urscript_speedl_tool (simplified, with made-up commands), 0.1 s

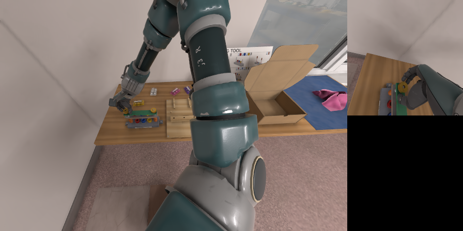R -257 449 407, -1 100 0, -89 -1 46, 35, tips 15 22 124, 24 73 125, 6 72 125, -10 41 61, -22 40 56. Base. Head -54 50. Camera 570, -1 77 63, 100 2 0

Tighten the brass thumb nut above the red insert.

speedl(in_tool([0.140, -0.018, -0.009, 0.10, 0.06, 0.03]), a=5)
rq_move(162)
set_thumb([0.000, 0.000, 0.000])
set_index([0.000, 0.000, 0.000])
set_middle([0.000, 0.000, 0.000])
set_ring([-0.004, 0.004, 0.009])
set_little([-0.004, 0.001, 0.010])
set_base([0.003, -0.003, -0.01])
set_head([0.00, 0.00])
